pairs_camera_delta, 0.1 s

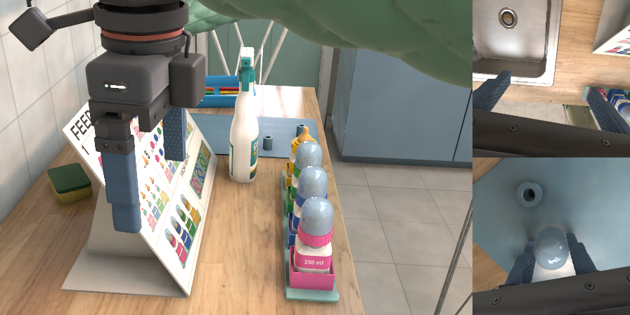R -255 -83 1185, -2 88 48, 38 -43 82, 44. L -74 19 430, -2 88 48, 20 -46 86, 110. Base. Camera 1430, 2 -88 -48

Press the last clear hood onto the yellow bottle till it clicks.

R: position x=+0 y=-6 z=-3 grip=-8 | L: position x=+0 y=+0 z=+0 | base forward=+0 left=+0 turn_left=+0.0
